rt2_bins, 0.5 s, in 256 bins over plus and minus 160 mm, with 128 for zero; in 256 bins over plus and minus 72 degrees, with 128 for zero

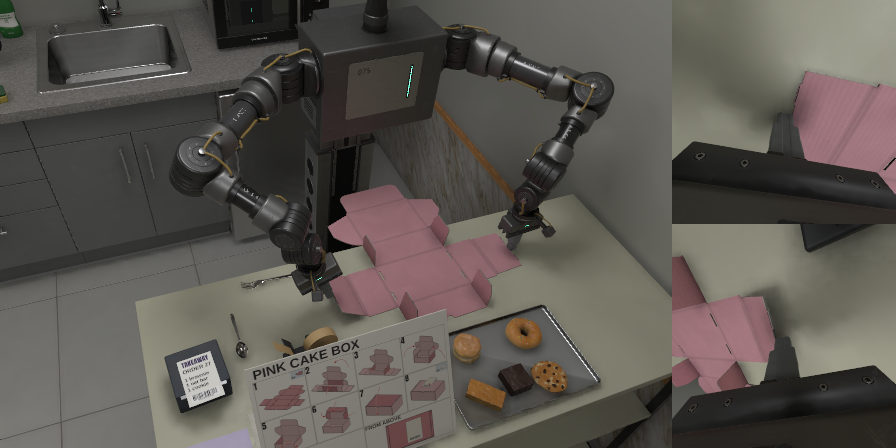R 477 -289 55, 0 35 -94, -1 -94 -35, 0. L 480 286 12, 0 1 -100, 0 -100 -1, 0. Base. Camera 1263 -662 1194, -63 31 -71, 39 92 5

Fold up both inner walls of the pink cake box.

0 128 167 143 118 128 128 255 128 129 128 128 128 128 243 128 128 128
